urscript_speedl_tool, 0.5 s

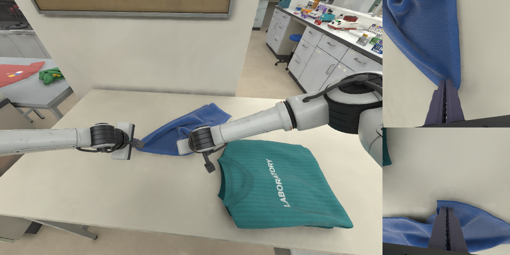R -6 531 392, -16 84 51, -95 0 -30, 3. L -234 530 411, 5 84 55, -7 55 -83, 3. Base. Head 0 46. Camera 1372, 0 72 70, 100 0 0

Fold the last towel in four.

speedl(in_tool([0.005, 0.008, -0.004, -0.01, 0.01, 0.03]), a=5) # right
rq_move(242) # right
speedl(in_tool([-0.006, 0.004, -0.004, 0.00, 0.00, 0.00]), a=5) # left
rq_move(242) # left
set_base([0.000, 0.000, 0.000])
set_head([0.00, 0.00])
